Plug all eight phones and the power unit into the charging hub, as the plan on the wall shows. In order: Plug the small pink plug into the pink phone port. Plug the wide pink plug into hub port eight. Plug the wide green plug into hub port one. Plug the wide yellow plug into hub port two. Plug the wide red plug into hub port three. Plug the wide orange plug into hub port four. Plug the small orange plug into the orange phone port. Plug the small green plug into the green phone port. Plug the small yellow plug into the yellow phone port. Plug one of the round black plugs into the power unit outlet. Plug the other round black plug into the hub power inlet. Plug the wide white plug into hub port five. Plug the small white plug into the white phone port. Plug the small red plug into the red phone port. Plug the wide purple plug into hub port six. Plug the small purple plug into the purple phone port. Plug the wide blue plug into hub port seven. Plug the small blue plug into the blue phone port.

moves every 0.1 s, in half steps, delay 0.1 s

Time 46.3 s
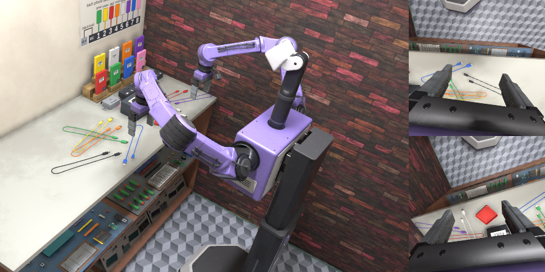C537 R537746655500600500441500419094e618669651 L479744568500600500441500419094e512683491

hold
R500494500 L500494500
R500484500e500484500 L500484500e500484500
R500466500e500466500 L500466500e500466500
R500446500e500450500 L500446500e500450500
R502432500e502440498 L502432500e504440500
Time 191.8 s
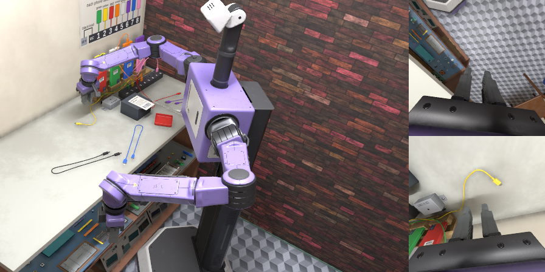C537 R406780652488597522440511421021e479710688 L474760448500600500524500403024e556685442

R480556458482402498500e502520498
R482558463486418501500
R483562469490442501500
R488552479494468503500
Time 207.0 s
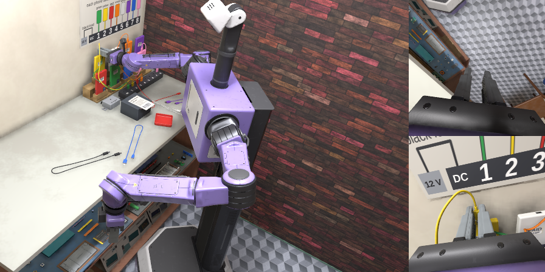C537 R405747726413509548548500588012e535724701 L474759448500600500524500403024e556685442

R500528502
R498532502
hold
R498524502
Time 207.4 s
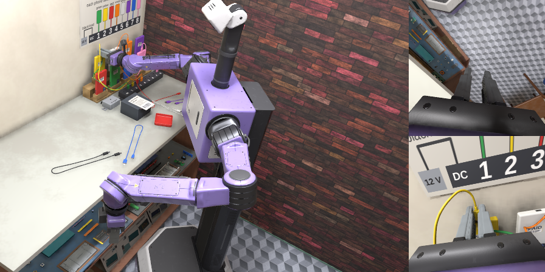C537 R405748726413508548548500588012e535724701 L475760447500600500524500403024e556685442

R500512502497500494500
R498506502
R498504502
hold
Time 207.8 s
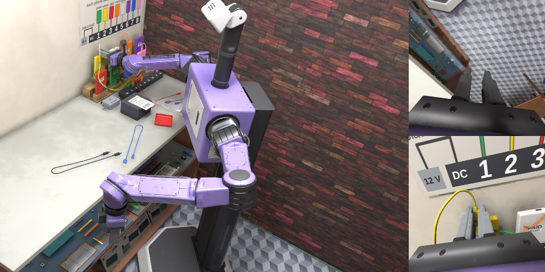C537 R405748726413509548548500588012e535724701 L474760447500600500524500403024e556685442

hold
R500502500
hold
hold
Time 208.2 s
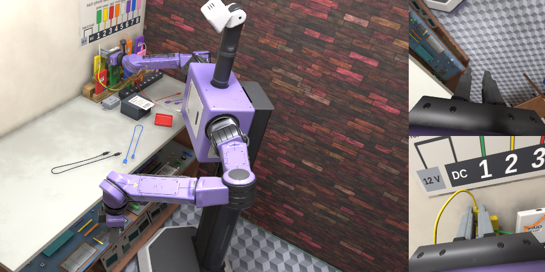C537 R405748726413510548548500588012e535723701 L474760448500600500524500403024e556685442

R500502500500500500510
hold
R500502500
hold
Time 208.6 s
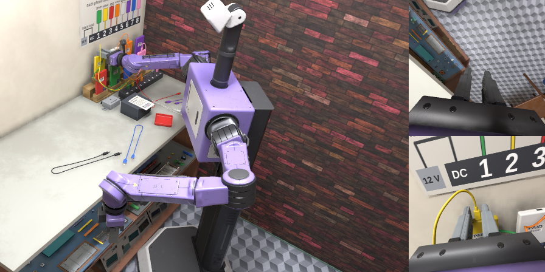C537 R405748726413510548548500588022e535723701 L474760448500600500524500403024e556685442

R504500498
R527500487
R554500473500502496500
R580498458498506480500
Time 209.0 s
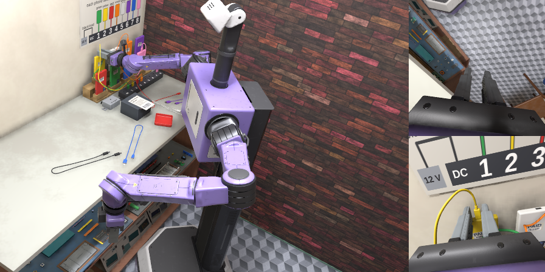C537 R407749725413510548548500588022e535723701 L474760448500600500524500403024e556685442

R593494445494512462497
R592492437491516443500
R582494432487518429500
R571500427484518419500
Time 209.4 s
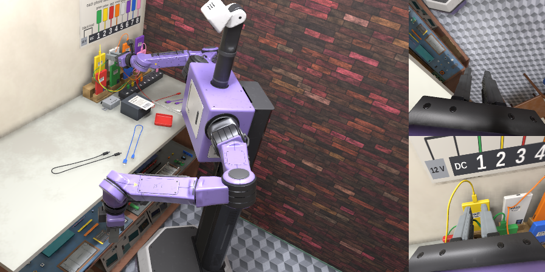C537 R421747718420528553553493584019e545716701 L474759448500600500524500403024e556685442

R561504424482516413500
R555508418482514411500
R548510417479512410500
R542514410477508410500
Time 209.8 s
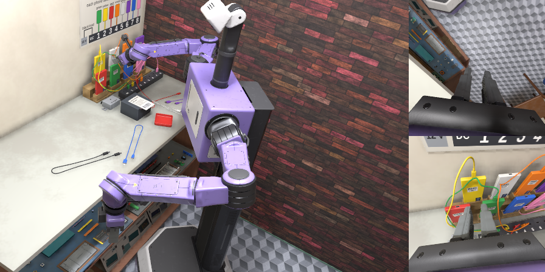C537 R430747707445562555554476581019e541704703 L474760448500600500524500403024e556685442

R537518402477504408500
R532522389475498408500
R529526377475490408500
R525532363476482412500
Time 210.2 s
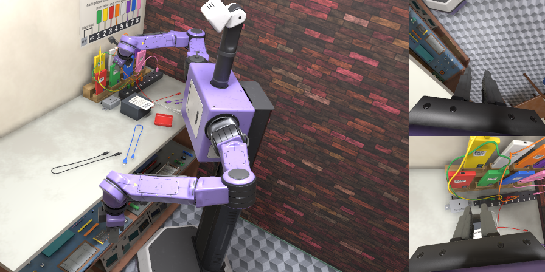C537 R436750692482586548540462583019e523700705 L474760448500600500524500403024e556685442

R524536353476472416500
R523538343475462424500
R523540339473456430500
R523540337474450438500
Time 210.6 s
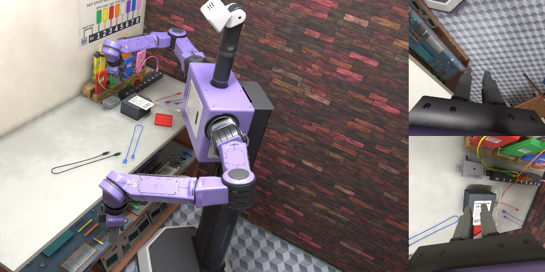C537 R440756670516592537509462592019e501702701 L474760448500600500524500403024e556685442

R523542337473444444500e389532434
R523546337471442450500e397538427
R525552339470440457500e406544422
R527560341468442461500e416552418
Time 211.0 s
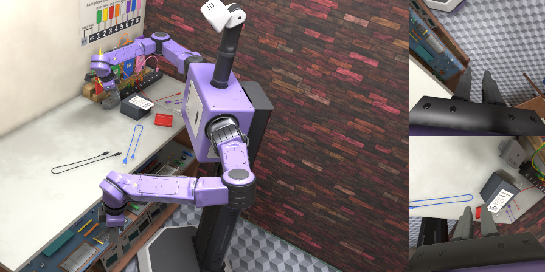C537 R443763645534589531472478593019e483706691 L474760448500600500524500403024e556686442

R529568343469446467500
R530580347478460478500
R530592352485476487500
R533604358
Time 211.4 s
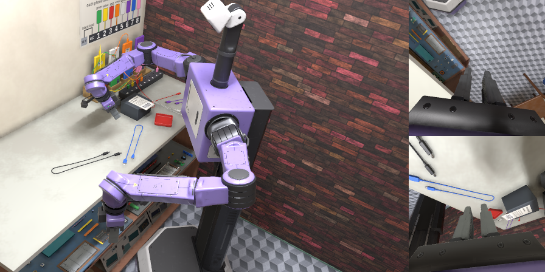C537 R447773621541586529445497584019e470715678 L474760448500600500524500403024e556685442

R532610368
R528600391e486582415
R522580418
R513552451
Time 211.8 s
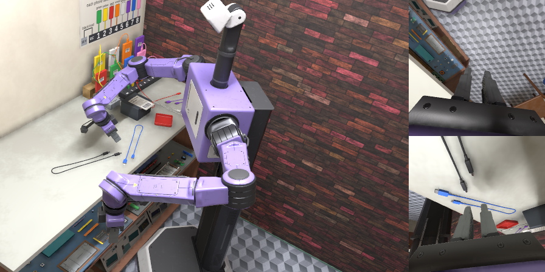C537 R452789601542586529443500582019e464727662 L474760448500600500524500403024e556685442

hold
hold
hold
R500502498
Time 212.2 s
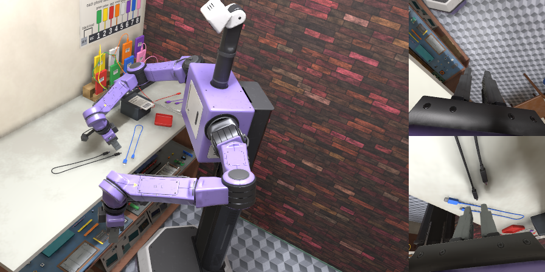C537 R453794597541587528443500582019e464732657 L474760448500600500524500403024e556686442

hold
R500504498
R500524500500498500500
R498544500500496500500
R498554500
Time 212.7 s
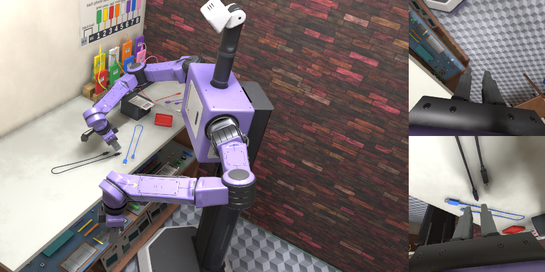C537 R453795596541587528443500582019e464733657 L474760448500600500524500403024e556686442

R498552500500496500500
R500540500
R500526500
R500514500
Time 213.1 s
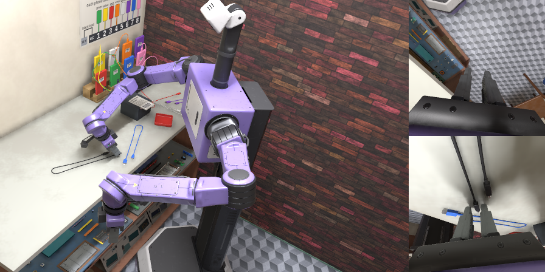C537 R453803596541586529441500581019e465736655 L474760448500600500524500403024e556686442

hold
hold
R500500500500500500482
hold
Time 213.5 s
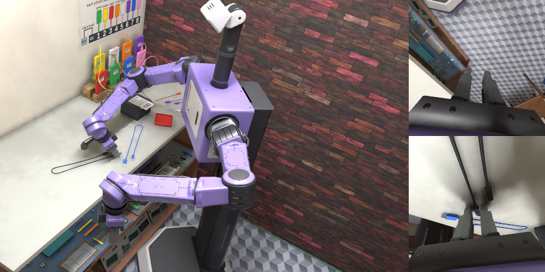C537 R453805596541587529441500581019e465737654 L474760448500600500524500403024e556686442

hold
hold
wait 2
R489474507500502502500
R473444517504506504500
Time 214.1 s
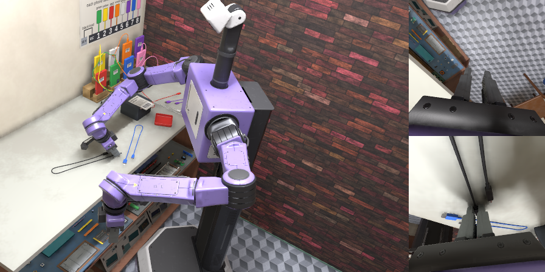C537 R453804596541587529441500581009e465737654 L474760448500600500524500403024e556686442

R449410531517522508500
R430392543532540515500
R409394557544558520500
R398408566551566525500
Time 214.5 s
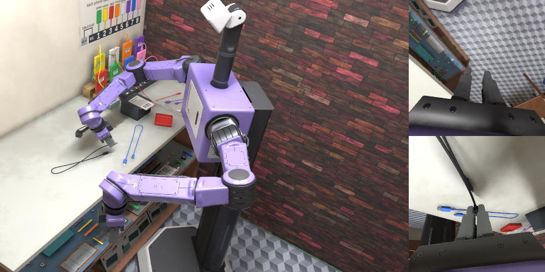C537 R445791601540586532452489587009e462730656 L474760448500600500524500403024e556686442

R391430575555570529500
R389446581557570533500e471428469
R390462589560570537500e477438466
R394472594560570541500e480446464
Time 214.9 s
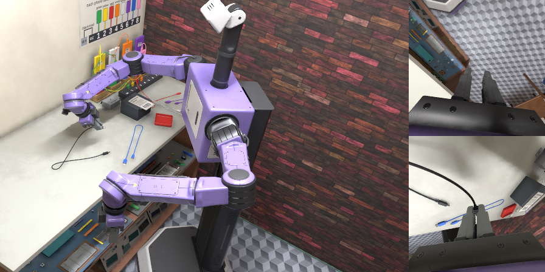C537 R429780612541581542490459590009e458718654 L474760448500600500524500403024e556686442

R403482602560568543500
R412488607560568544500
R422496612561566548500
R435500617561566550500
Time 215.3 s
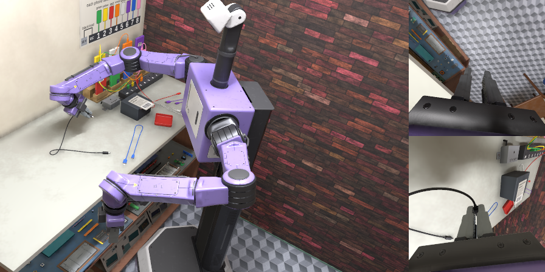C537 R413777628542575551533435568009e455711648 L474760448500600500524500403024e556685442

R449506621561564552500
R464510624563562552500
R480514624563560554500
R496518625561558554500
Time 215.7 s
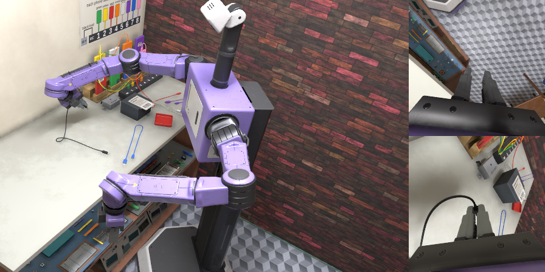C537 R405778646541568560569434528009e455713646 L474760448500600500524500403024e556685442

R516522625562556556500
R536524625560552557500
R556526625560550559500
R570528626558548557500
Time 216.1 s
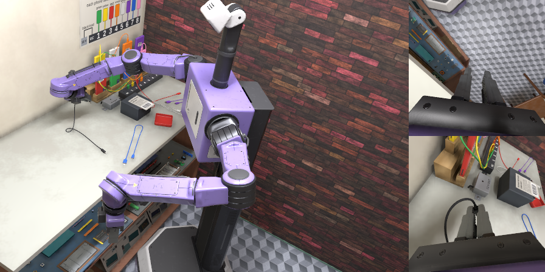C537 R407781666541560569589456485009e457716653 L474760448500600500524500403024e556685442

R584532627553544555500
R590534622547538552500
R582532607534526537500
R568526584
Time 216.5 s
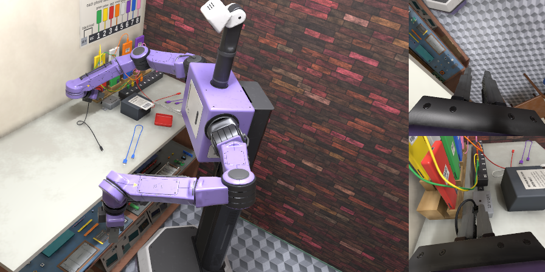C537 R420786685541552575590492456009e465718669 L474760448500600500524500403024e556685442

R543516552
hold
hold
hold
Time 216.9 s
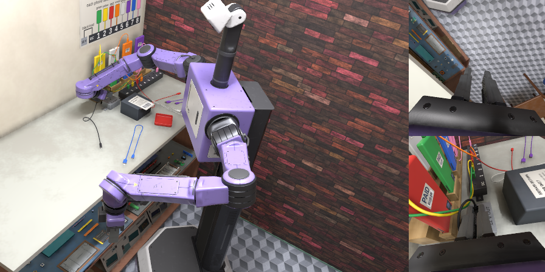C537 R427789694541550576588500452009e471719678 L474759448500600500524500403024e556685442

R500500502
hold
hold
hold
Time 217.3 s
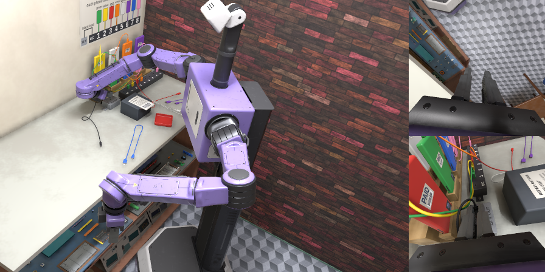C537 R427789694542550576588500452009e472719678 L474760448500600500524500403024e556685442

hold
R500504500
R502510500500502502500
R502514500
R500516500
R500516500
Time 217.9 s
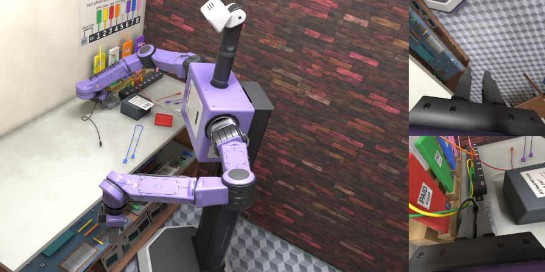C537 R427790694542550576588500452009e472720678 L474760448500600500524500403024e556685442

R500518500
R500520500
R500522500
R500524500
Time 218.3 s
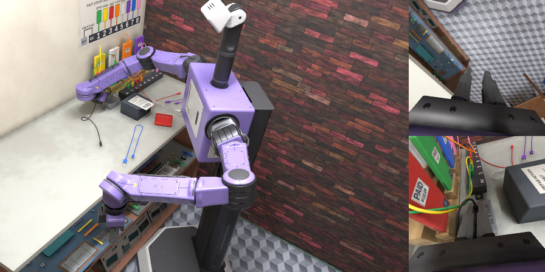C537 R427792694542550576587501451009e471721677 L474760448500600500524500403024e556685442

R500526500
hold
R500516500
R500510500
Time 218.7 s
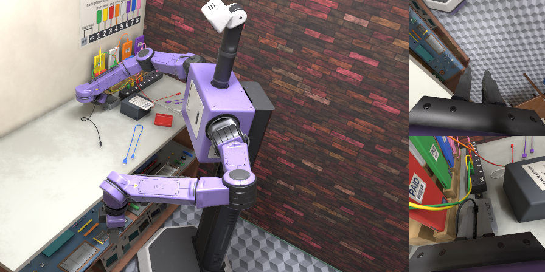C537 R427794694542549577587501451009e471723675 L475760447500600500524500403024e556685442

R500506500
R500504500
hold
hold
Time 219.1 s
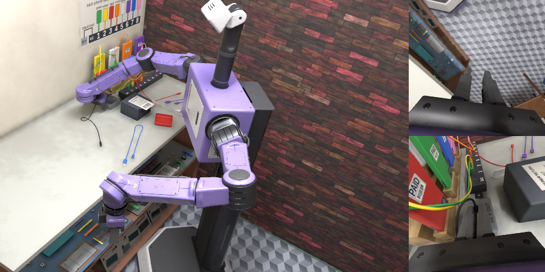C537 R427794694542549576587501451009e471722676 L474760447500600500524500403024e556685442

hold
R498500500500500500500
hold
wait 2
R500500500
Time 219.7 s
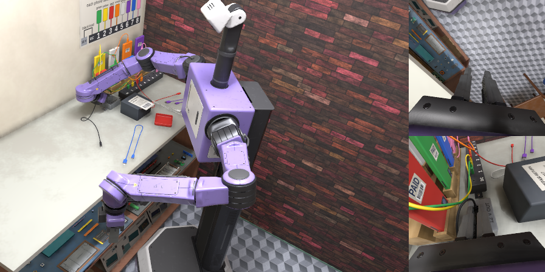C537 R427794694542550576587500451009e471722676 L474759448500600500524500403024e556685442

hold
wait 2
R500500500500500500510
hold
hold
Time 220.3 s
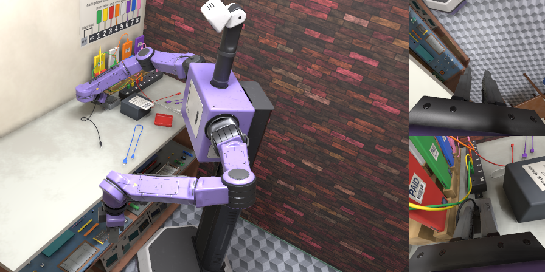C537 R427794694542550576587501451019e471722676 L474759448500600500524500403024e556685442

hold
R497498494
R492486475494498499500
R485474447488496497500
R483458409469490493500
R489452381451486489500
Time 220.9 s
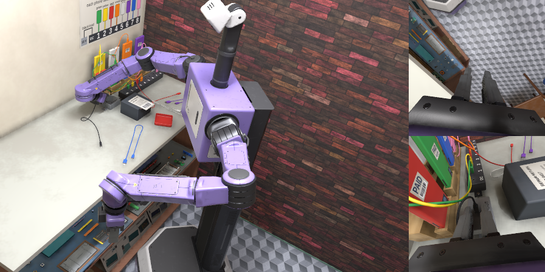C537 R426792691542551575588499452019e470721676 L474759448500600500524500403024e556685442

R497452366433482488500
R509460361421478489500
R513470366415478492500
R518478372411478496500
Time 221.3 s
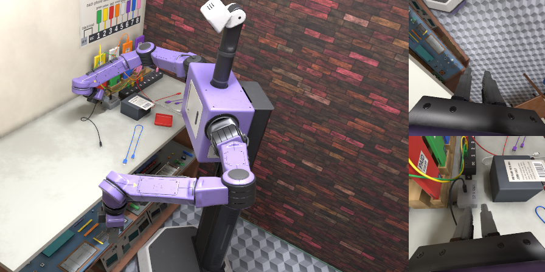C537 R425786672539570560591481463019e471716678 L474760447500600500524500403024e556685442

R519484378410478501500
R519488382408480505500
R517494386406482507500
R516498390406484509500e550522535
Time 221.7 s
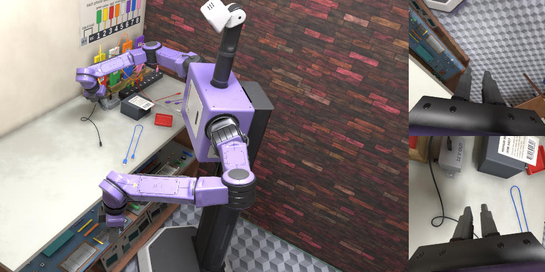C537 R428783652534590527594468488019e477716684 L474760448500600500524500403024e556685442

R514502392407486511500
R514506392407488511500
R512510390407490513500e538510524
R512516388407492515500e530508517
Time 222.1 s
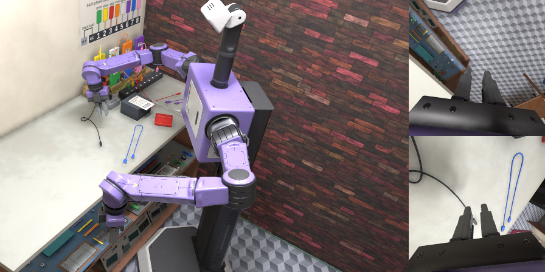C537 R430783635530594483595472512019e484720689 L474760448500600500524500403024e556686442

R509526387407492517500e523516510
R506536393413492518500
R502546415433494516500
R500550440455498512500
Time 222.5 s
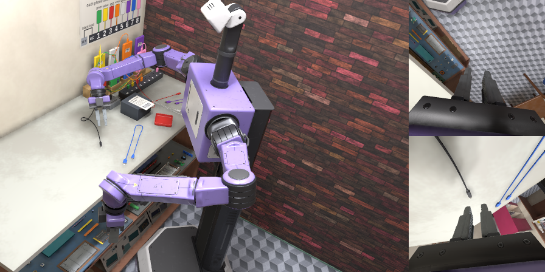C537 R432787618526578443595489528019e488722691 L474760448500600500524500403024e556685442

R501538466474500506500
hold
hold
hold
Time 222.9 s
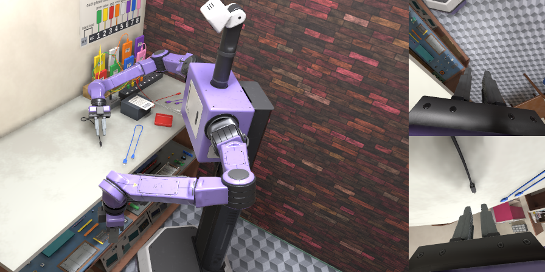C537 R433793610524566429595499531019e488727689 L474760448500600500524500403024e556686442

hold
R500504500
R498524500500500502500
R500544500
